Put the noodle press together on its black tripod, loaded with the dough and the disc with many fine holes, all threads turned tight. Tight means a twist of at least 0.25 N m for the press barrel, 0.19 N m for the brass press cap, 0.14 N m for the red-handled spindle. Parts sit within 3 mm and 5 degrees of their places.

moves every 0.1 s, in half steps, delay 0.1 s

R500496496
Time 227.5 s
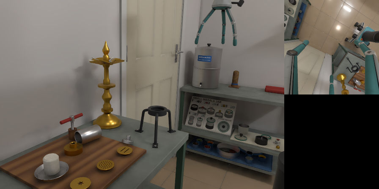C517 R586510509500600500445500416175t500404700i583548700m417548700e668450469

R501502497
R501514497e503504497
R501532497e502510495
R500550496e502520495
R499558496e502526495
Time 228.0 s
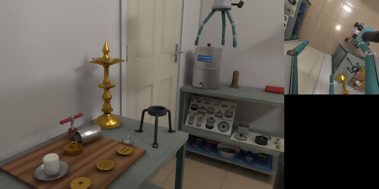C517 R586512509500600500445500416175t500404700i583548700m417548700e668450469

R499556496e502528495
R499548498e502530495
R501548497e500532496
R500548496e500534496
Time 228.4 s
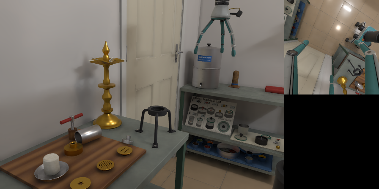C517 R586521509500600500445500416175t500404700i583548700m417548700e668455468

R500548496e500532496
R501546497e498526494
R501542497e500526494
R500532496e499520492
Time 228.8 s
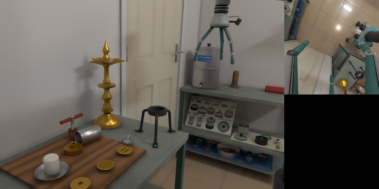C517 R586530509500600500445500416175t500404700i583548700m417548700e668460468

Re500508494
hold
hold
hold
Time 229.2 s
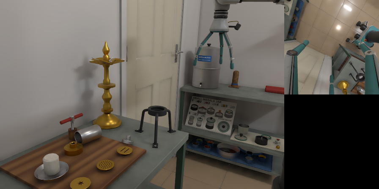C517 R586535509500600500445500416175t500404700i583548700m417548700e668463467

hold
R488494486t500503500i497499500m503499500
R472490468t500509500i492496500m508496500
R446496440500502500500t500512500i490494500m510494500
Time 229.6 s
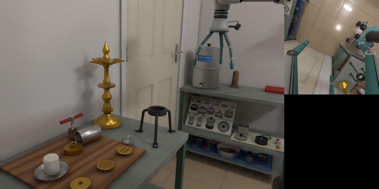C517 R586534508500600500445500416175t500404700i583548700m417548700e668463467

R420508414500504500500t500511500i491494500m509494500
R401520393500508500500t500511500i491494500m509494500
R390528383500510500500t500511500i490495500m509495500
R387534380500514500500t500511500i490495500m510495500
